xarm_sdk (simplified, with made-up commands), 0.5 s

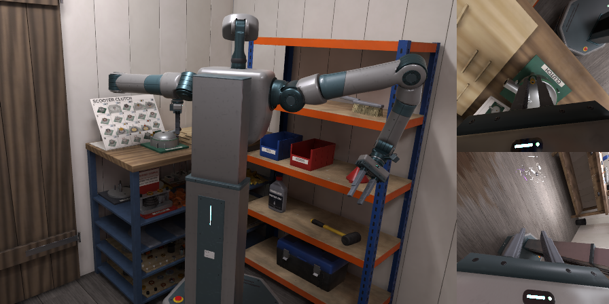R 16 -530 899, -64 30 -71, -31 74 60, 42. L 417 493 953, 0 0 -100, -88 -47 0, 21. Base. Camera -1478 -582 1470, 89 36 -28, 38 -92 4
right.set_servo_cartesian([16.2, -529.5, 898.7, 139.7, -22.3, -139.4])
right.set_gripper_position(279)
left.set_servo_cartesian([417.2, 493.1, 953.5, 179.9, 0.1, -61.9])
left.set_gripper_position(140)
base.move(0.0, 0.0, 0.0)

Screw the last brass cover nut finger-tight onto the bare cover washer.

right.set_servo_cartesian([16.5, -529.5, 898.6, 139.6, -22.3, -139.4])
right.set_gripper_position(283)
left.set_servo_cartesian([417.3, 493.4, 953.3, 179.8, 0.0, 6.5])
